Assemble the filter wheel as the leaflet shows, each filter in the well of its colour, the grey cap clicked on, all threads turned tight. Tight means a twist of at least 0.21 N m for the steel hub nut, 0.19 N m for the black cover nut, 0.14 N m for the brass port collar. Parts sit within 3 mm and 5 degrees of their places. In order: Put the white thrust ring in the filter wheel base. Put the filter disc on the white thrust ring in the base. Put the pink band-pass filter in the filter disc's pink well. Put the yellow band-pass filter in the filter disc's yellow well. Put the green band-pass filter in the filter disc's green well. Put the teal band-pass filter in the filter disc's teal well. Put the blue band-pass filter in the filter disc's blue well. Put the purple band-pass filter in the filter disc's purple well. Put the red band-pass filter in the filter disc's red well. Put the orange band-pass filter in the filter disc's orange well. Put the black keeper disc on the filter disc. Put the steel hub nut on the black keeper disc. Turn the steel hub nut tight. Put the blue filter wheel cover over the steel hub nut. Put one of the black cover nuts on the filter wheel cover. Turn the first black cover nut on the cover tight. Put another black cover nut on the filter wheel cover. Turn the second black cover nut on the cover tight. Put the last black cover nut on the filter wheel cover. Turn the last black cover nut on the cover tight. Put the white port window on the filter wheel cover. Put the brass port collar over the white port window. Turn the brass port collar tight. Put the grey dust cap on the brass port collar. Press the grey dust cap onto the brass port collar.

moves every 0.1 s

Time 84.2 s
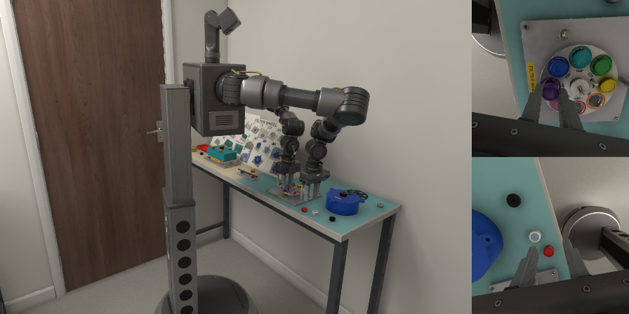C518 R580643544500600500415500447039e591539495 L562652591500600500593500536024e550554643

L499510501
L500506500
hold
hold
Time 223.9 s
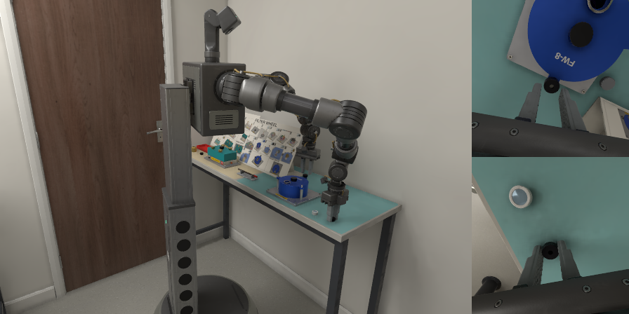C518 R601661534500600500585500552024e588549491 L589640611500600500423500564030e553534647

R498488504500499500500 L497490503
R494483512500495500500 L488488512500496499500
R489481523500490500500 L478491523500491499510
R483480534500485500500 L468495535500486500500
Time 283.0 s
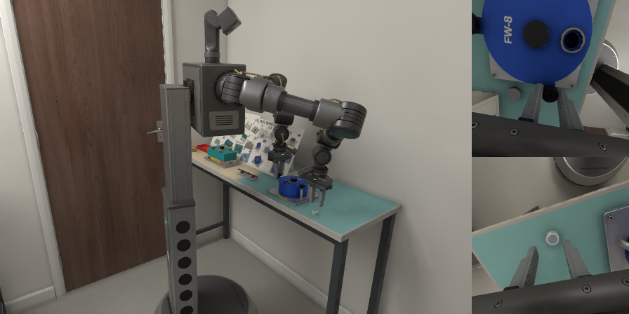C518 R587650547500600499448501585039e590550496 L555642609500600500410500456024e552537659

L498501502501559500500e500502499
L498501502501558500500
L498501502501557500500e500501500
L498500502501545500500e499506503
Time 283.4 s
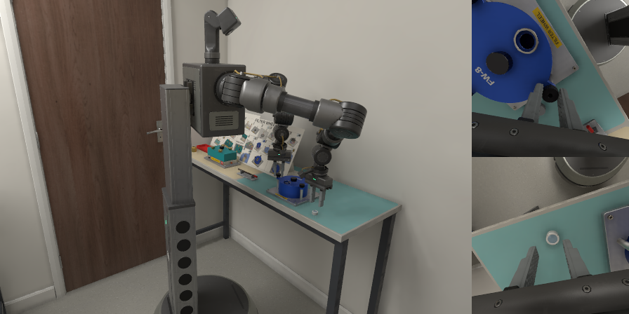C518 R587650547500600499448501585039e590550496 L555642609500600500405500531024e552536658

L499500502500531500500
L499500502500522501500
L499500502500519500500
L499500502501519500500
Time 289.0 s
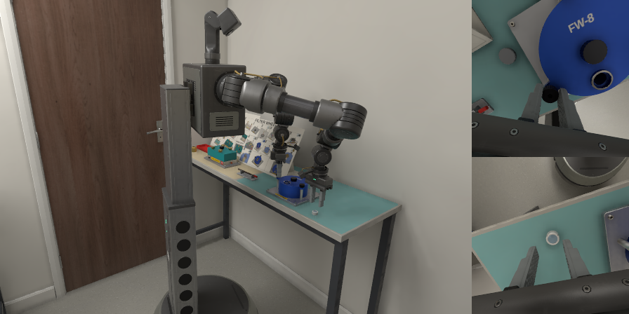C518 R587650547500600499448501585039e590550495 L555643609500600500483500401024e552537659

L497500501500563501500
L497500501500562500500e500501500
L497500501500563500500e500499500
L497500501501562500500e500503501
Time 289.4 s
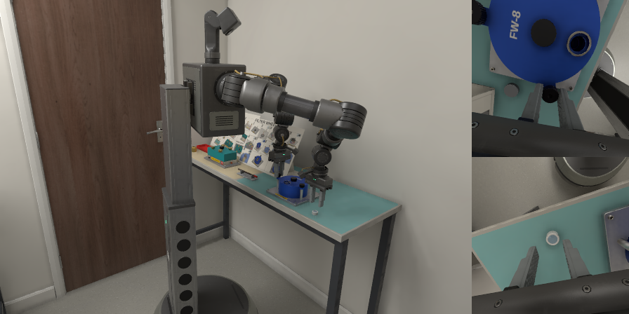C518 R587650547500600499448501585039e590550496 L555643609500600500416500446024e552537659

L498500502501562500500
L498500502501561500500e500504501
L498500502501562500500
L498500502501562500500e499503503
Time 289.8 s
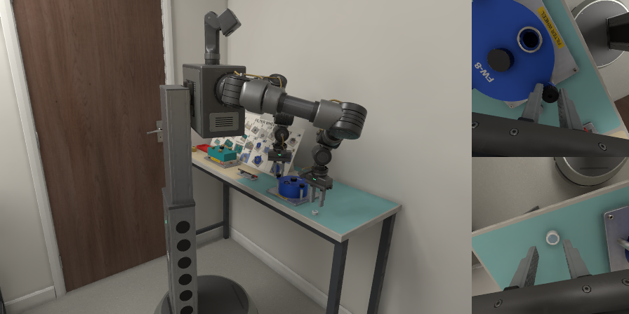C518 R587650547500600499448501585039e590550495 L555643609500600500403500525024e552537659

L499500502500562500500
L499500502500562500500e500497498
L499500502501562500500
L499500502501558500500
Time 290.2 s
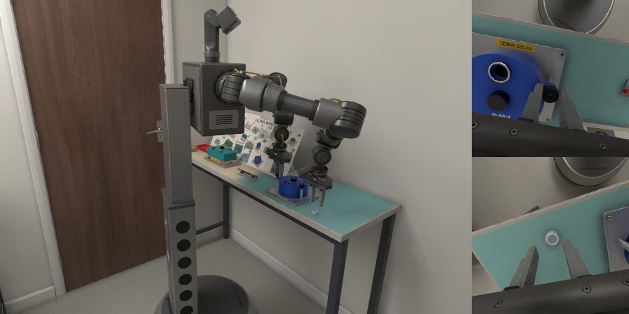C518 R587650547500600499448501585039e590550496 L554643609500600500453500588024e552536658

L499500501501539500500
hold
L499500501500504500500
hold
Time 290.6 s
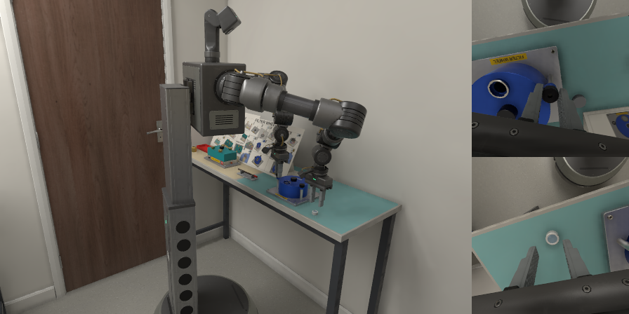C518 R587650547500600499448501585039e590550496 L554643609500600500477500597024e553533656

hold
hold
L500500501500476500510
L500500501500453500508
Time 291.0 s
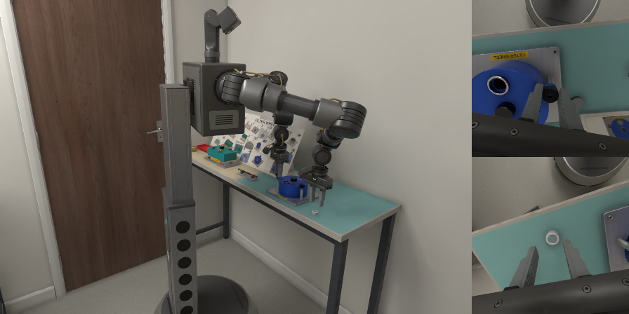C518 R587650547500600499448501585039e590550496 L554643609500600500460500592024e553534656

L500500501500439500500
L500500501500437500500
L500500500500438500500
L500500500500438500500
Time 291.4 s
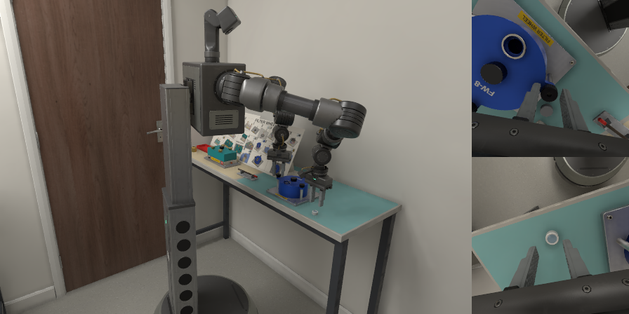C518 R587650547500600499448501585039e590550496 L554643609500600500405500533032e552540660

L500500500500438500500e498513506
L500500500500438500500
L500500500500438500500
L500500500500438500500
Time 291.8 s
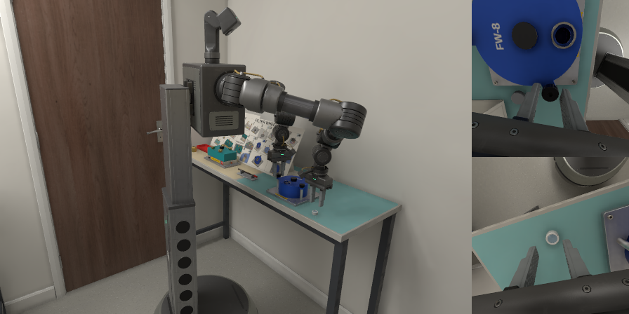C518 R587650547500600499448501585039e590550495 L554643609500600500412500452032e551545663

L499500500500438500500e498508503
L499500500500438500500e500500500
L500500500500438500500
L500500500500438500500e501497498
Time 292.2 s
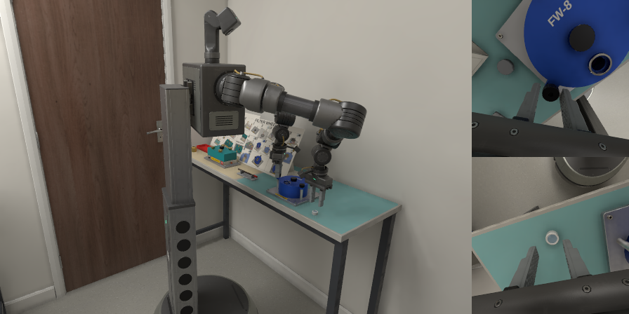C518 R587650547500600499448501585039e590550495 L554643609500600500476500403032e550548664

L500500500500438500500
L500499500500438500500e500499500
L499500500500438500500e500500499
L500500500500438500500
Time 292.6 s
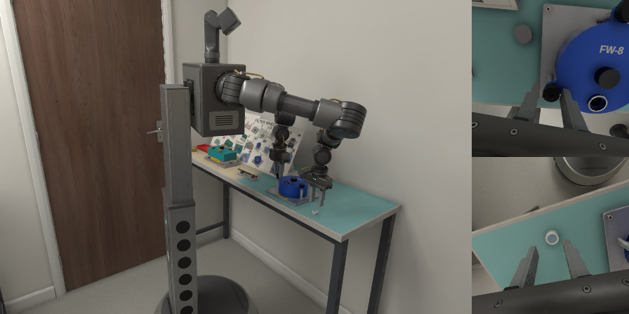C518 R587650547500600499448501585039e590550495 L554643609500600500555500417032e550548664

L499500500500438500500e500500500
L500500500500438500500e500501500
L500499501500438500500e501495499
L500500500500438500500e500500500
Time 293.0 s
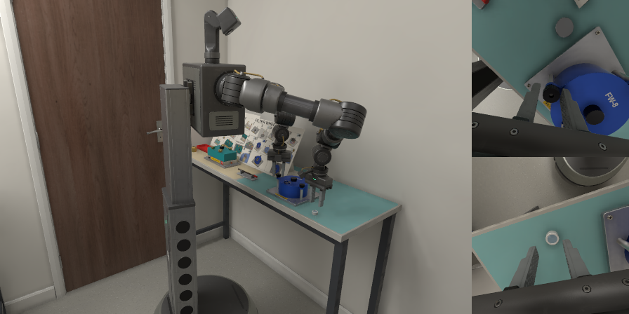C518 R587650547500600499448501585039e590550495 L554643609500600500599500485032e550548664

L500500500500437500500e501497498
L499501500500438500500e500501500
L500499500500439500500e500500500
L500500500500439500500e500499500
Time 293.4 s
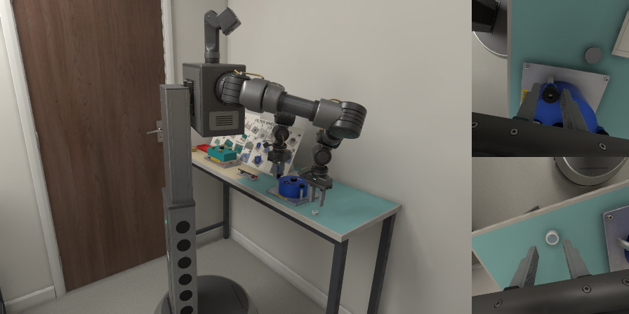C518 R587650547500600499448501585039e590550495 L554643609500600500578500562032e550548664

L500500500500438500500
L499500500499446500481e498507504
L499500500499484500500
L500500501500527500500
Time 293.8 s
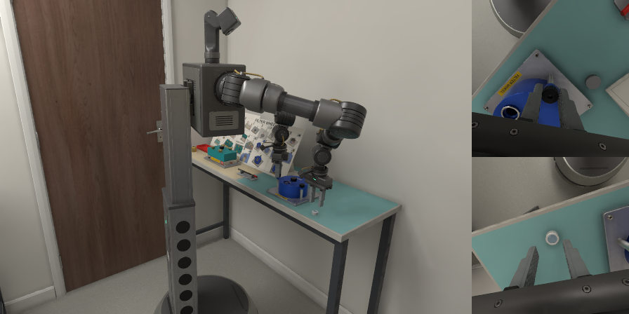C518 R587650547500600499448501585039e590550495 L554643609500600500542500591025e550549664

L500500500500555500500e504485493
L500500500500562500500
L500500499500563500500
L500500499500559500500
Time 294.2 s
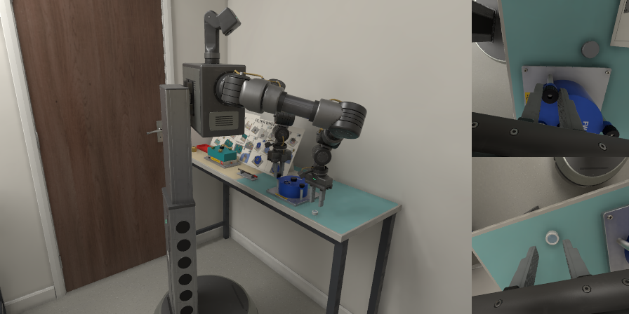C518 R587650547500600499448501585039e590550495 L554643610500600500595500533024e551544662

L499500499500547500500
L499499499500532500500
L499499499500523500500e502491493
L498499499500521500500
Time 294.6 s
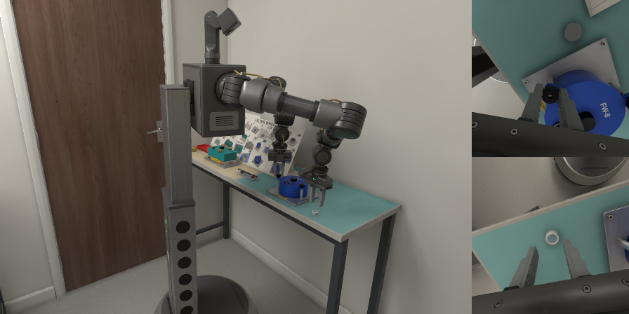C518 R587650547500600499448501585039e590550495 L555643610500600500599500489024e552540661

L498499499500521500500
L498499499500523500500
L498499499500536500500
L498499499500550500500e500499499
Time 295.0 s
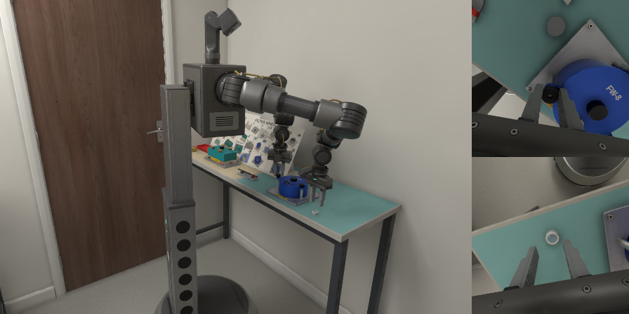C518 R587650547500600499448501585039e590550495 L555643610500600500588500452024e552538659

L498499499500560500500
L497499499500561500500e500501500
L497499499500562500500
L497499500500562500500e499504504
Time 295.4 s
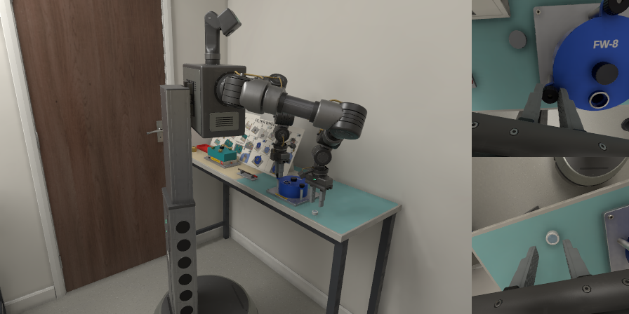C518 R587650547500600499448501585039e590550495 L555643609500600500525500403024e552537658

L496499500500563500500
L496499500500560500500e499505504
L496499501500547501500e500502501
L496499501500532501500e500500501
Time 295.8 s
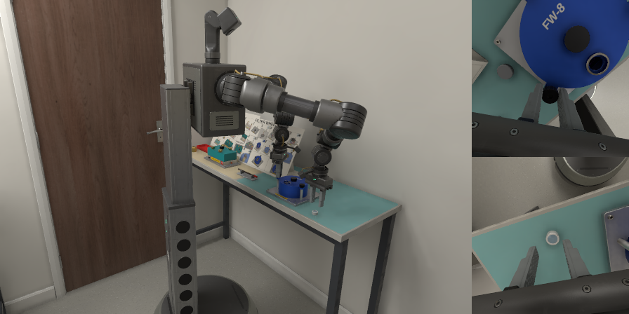C518 R587650547500600499448501585039e590550495 L555643609501600500456500410024e552538659

L497499501500524501500e500498500
L497499502500521501500
L497499502500520501500
L497499502501523501500e500500500
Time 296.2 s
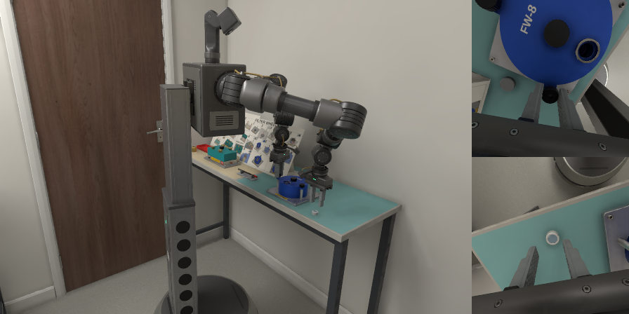C518 R587650547500600499448501585039e590550495 L555643609500600499432500426024e552537659

L497499502501536500500e500501500
L497499502501550500500e500501501
L497499502501560500500e500499501
L497499502501561500500
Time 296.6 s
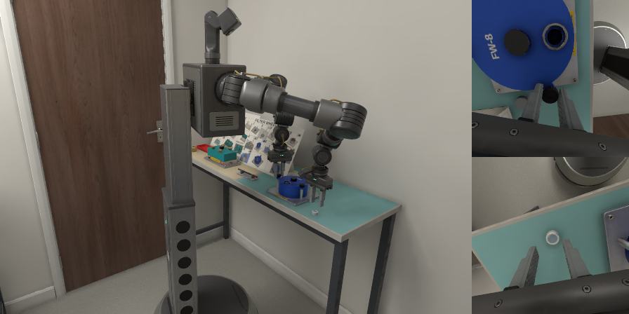C518 R587650547500600499448501585039e590550495 L555643609500600500401500484024e552538659

L498499503501562500500e500500499
L498499503501562500500e500500500
L499499503501562500500e499504504
L499499502501562500500
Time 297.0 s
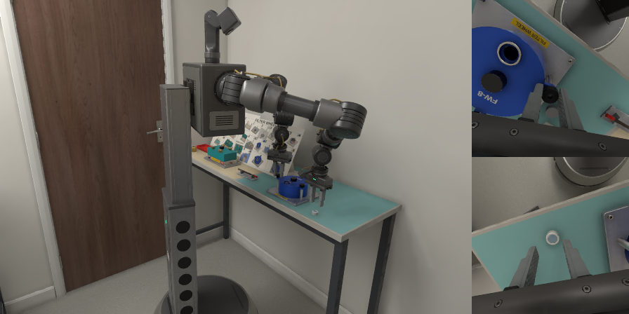C518 R587650547500600499448501585039e590550495 L554643609500600500421500562024e552538659

L499499502501562500500
L500499502500558500500
L500499502500539500500
hold
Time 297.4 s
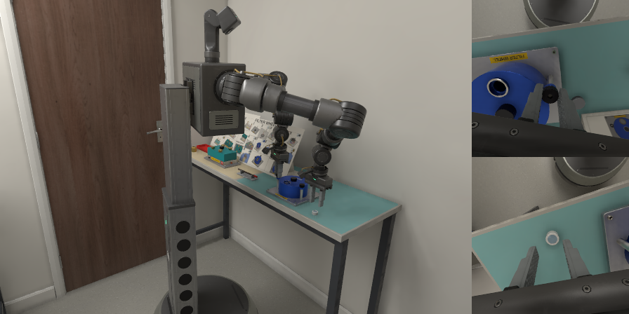C518 R587650547500600499448501585039e590550496 L554643609500600500475500597024e553534657

hold
hold
L500499501501477500510
L500499501501454500508
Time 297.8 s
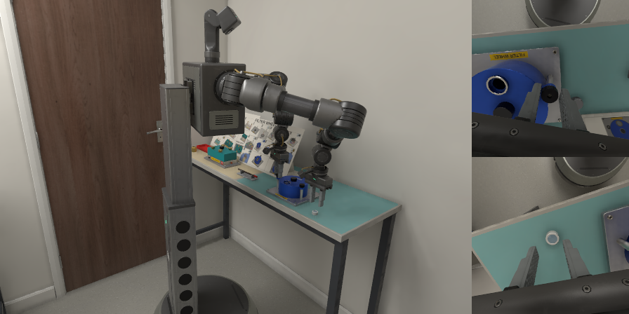C518 R587650547500600499448501585039e590550496 L554643609500600500460500591034e553534657

L500499501500439500500
L500500501500438500500
L500500500500439500500
L500500500500439500500
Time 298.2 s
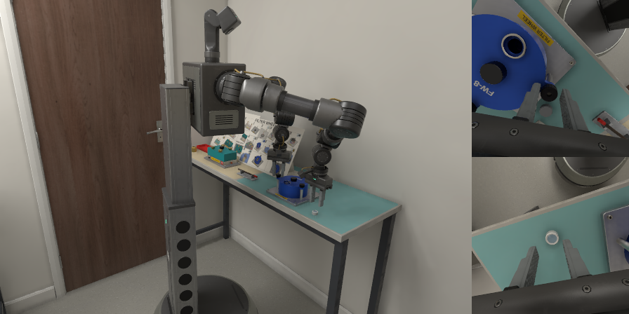C518 R587650547500600499448501585039e590550496 L554643609499600500405499532032e552541660

L500500500500438499500
L500500500500438500500
L500500500500438500500e498512504
L500500500500438500500
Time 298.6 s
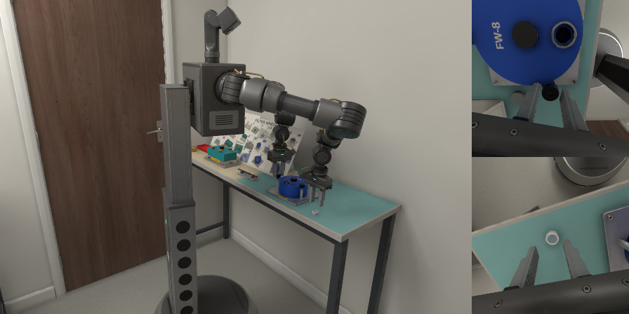C518 R587650547500600499448501585039e590550496 L554643609500600500412500452032e550546663

L499500500500438500500e500502500
L500500500500438500500
L500500500500438500500e501497497
L499500500500438500500e500500499
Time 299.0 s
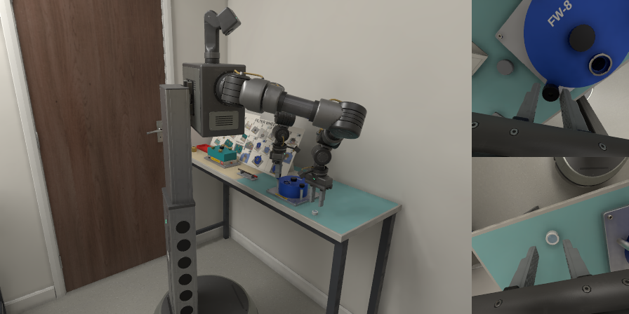C518 R587650547500600499448501585039e590550495 L554643609500600500476500403032e550548664

L500499500500438500500
L500500500500438500500e500501499
L500500500500438500500
L500499500500438500500e501496498
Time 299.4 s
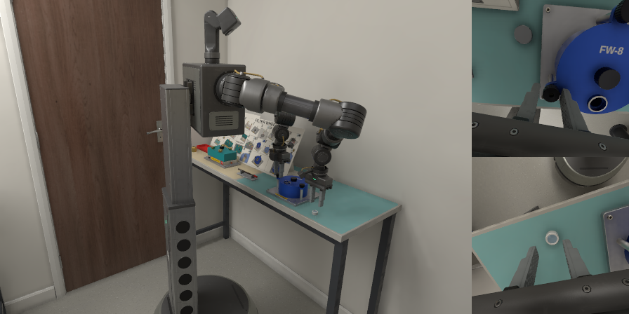C518 R587650547500600499448501585039e590550495 L554643609500600500556500417032e550548664

L499500500500438501500e500499500
L500500501500438500500e500500499
L499500500500438500500e500500500
L500500500500438500500e500501500
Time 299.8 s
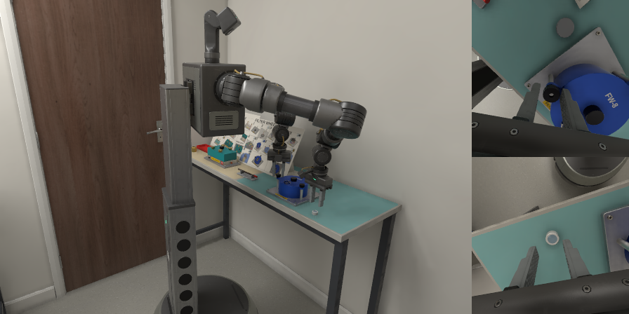C518 R587650547500600499448501585039e590550495 L554643609500600500599500485032e550548664

L500500500500438500500e501496499
L500500500500439500500e500500500
L500499500500438500500e501496498
L499500500500438500500e500500500
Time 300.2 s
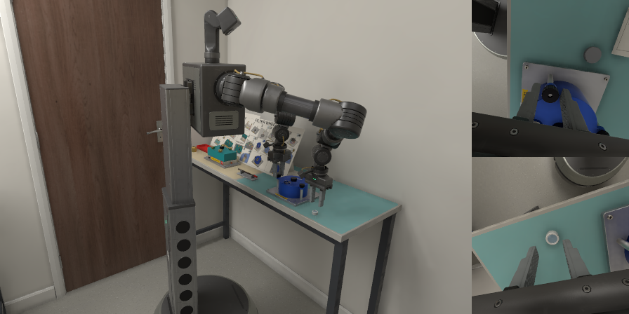C518 R587650547500600499448501585039e590550495 L554643609500600500578500562032e550547663

L500500500500437500500
L500500500500446500481
L500500500499484500500e499503503
L500500500500527500500
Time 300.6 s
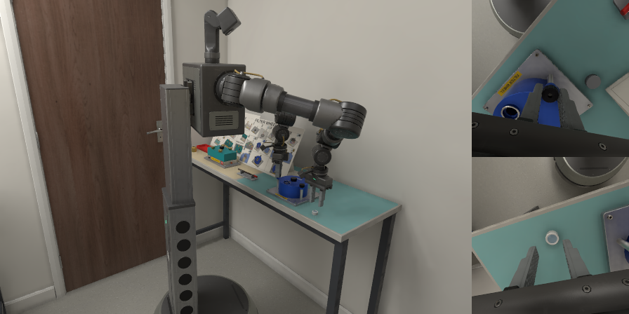C518 R587650547500600499448501585039e590550495 L554643609500600500541500591025e550550664

L500500500500554500500
L499500500500562500500e504483494
L499500500500563500500
L499500500500563500500
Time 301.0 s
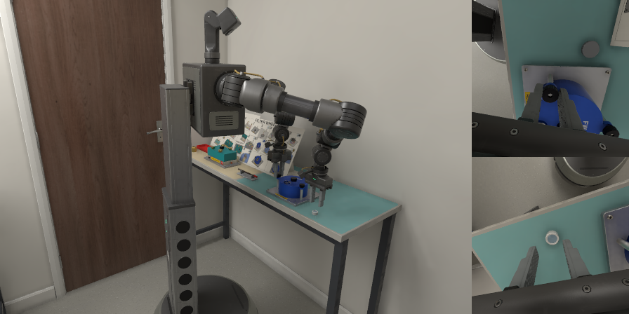C518 R587650547500600499448501585039e590550495 L555643609500600500594500533024e551544662

L499500500500562500500
L499500500500562500500e503484490
L498500500500562500500
L498500500500562500500e501494496
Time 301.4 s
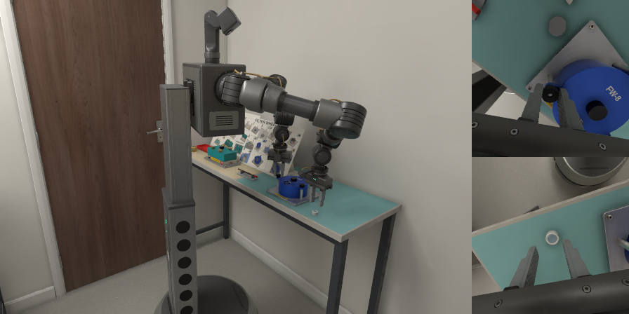C518 R587650547500600499448501585039e590550495 L555643609500600500588500453024e552538659

L498500500500562500500
L498499500500562500500e500501499
L498499500500562500500
L497499500500562500500e500501500
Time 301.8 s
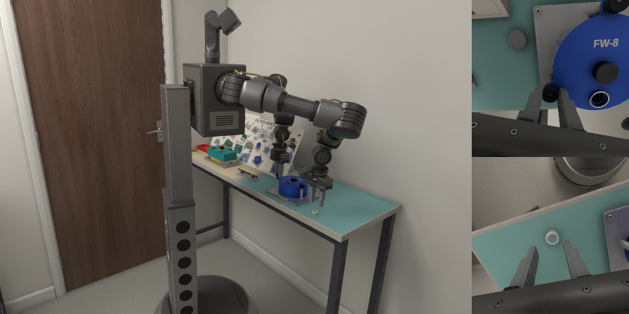C518 R587650547500600499448501585039e590550495 L555643609500600500525500403024e552537659

L497499500500563500500e500501500
L497499500500563500500e499505504
L497499501500562500500
L497499501500562500500e500499500
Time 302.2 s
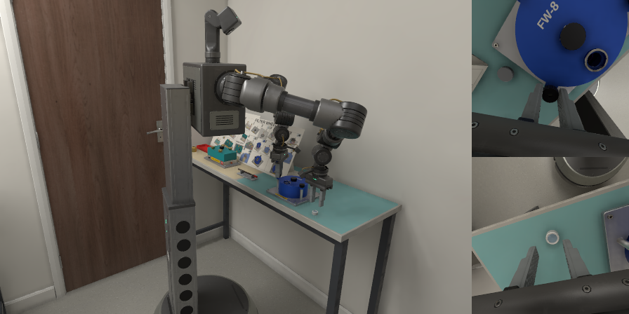C518 R587650547500600499448501585039e590550495 L555643609500600500445500416024e552538659

L497499501500562500500e500500501
L498499501501562500500e500501500
L498499502501562500500e500501500
L498499502501562500500
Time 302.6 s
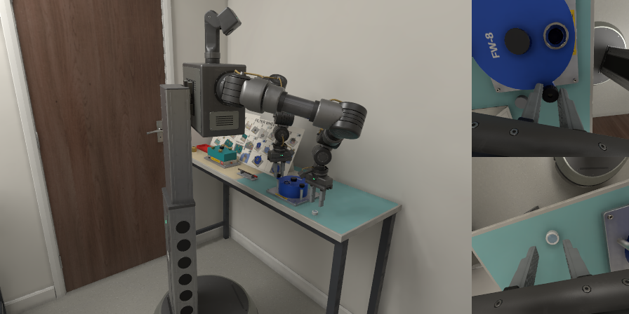C518 R587650547500600499448501585039e590550495 L555643609500600500401500483024e552538659

L498499502501563500500e500501499
L498499502501563500500
L499499502500562500500e500502501
Re500499500 L499499502500562500500e501499500
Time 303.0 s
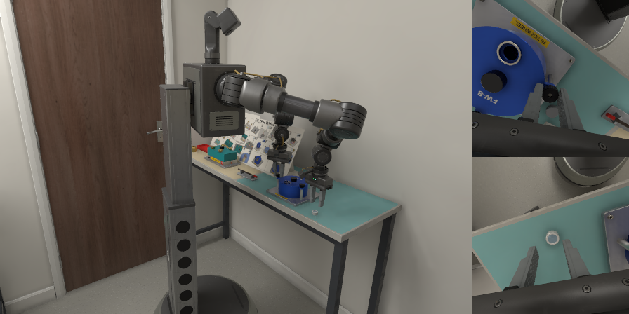C518 R587650547500600499448501585039e590550495 L554643609500600500422500562024e552537658

L499499502500561500500
L499499501500558500500
L499499501500538500500
L499499501500517500500
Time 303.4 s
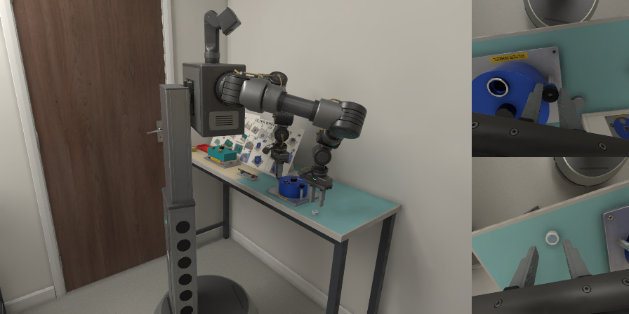C518 R587650547500600499448501585039e590550496 L554643609500600500474500597024e553535657

hold
hold
hold
L499499501500478500510
L499499501500455500508
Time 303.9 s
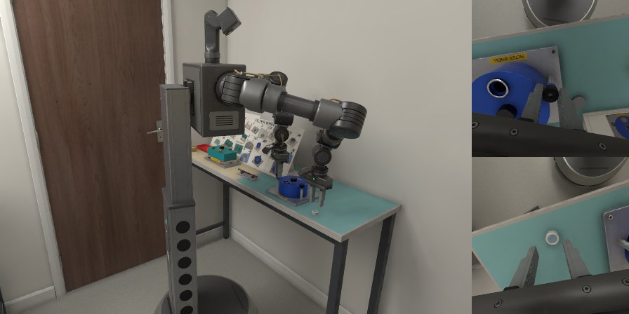C518 R587650547500600499448501585039e590550496 L554643609500600500469500595024e552535657

L499499501500441500500
L500500501500440500500
L500500500500439500500
L501500500500439500500
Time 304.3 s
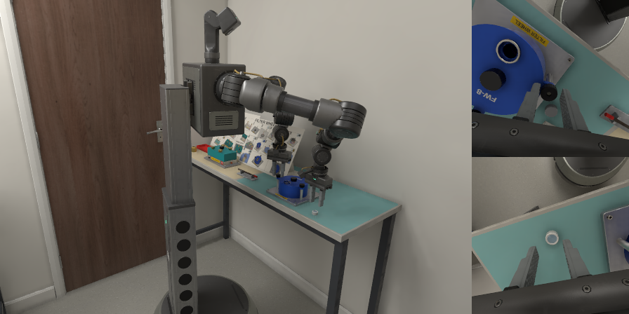C518 R587650547500600499448501585039e590550496 L554643610500600500410500544032e552541661

L500500499500439500500
L500500500500439500500
L500500501500440500500
L500500501500440500500
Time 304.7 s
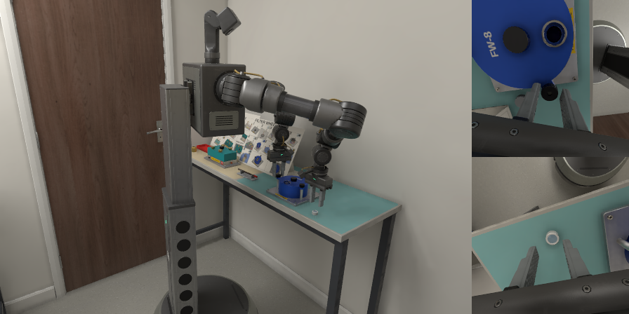C518 R587650547500600499448501585039e590550495 L554643609500600500406500465032e550547664

L500500500500440500500e500501499
L500500499500440500500
L500499500500440500500e501496498
L499500499500439500500e500500500
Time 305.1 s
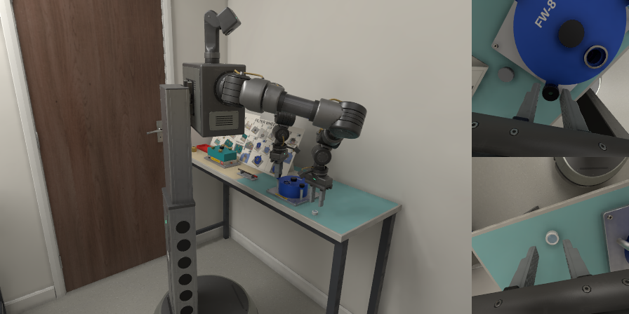C518 R587650547500600499448501585039e590550496 L554643609500600500460500408032e550548664

L500500500500440500500
L499500500500440500500e501498498
L500500501500439500500
L500499501500439500500e501495499
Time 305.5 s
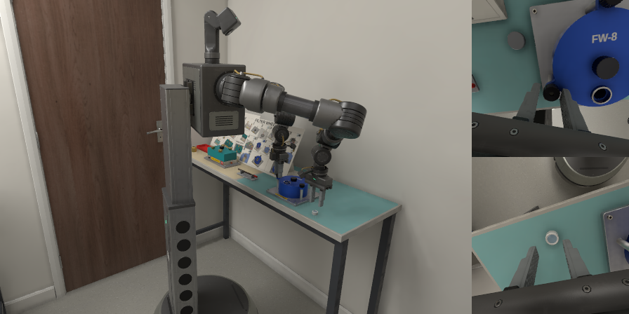C518 R587650547500600499448501585039e590550495 L554643610500600500538500408032e550548664

L499500499500440501500e500499500
L500500500500440500500
L500500500500440500500e500500500
L500500500500447500481e501497499
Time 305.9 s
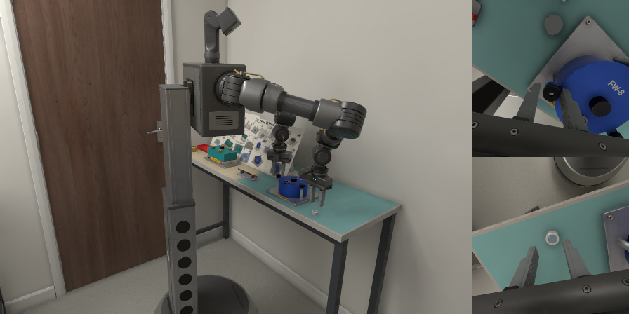C518 R587650547500600499448501585039e590550496 L554643609500600500593500464032e550549664

L500499501500484500500
L499500499500526500500
L500499500500553500500
L498500500500560500500
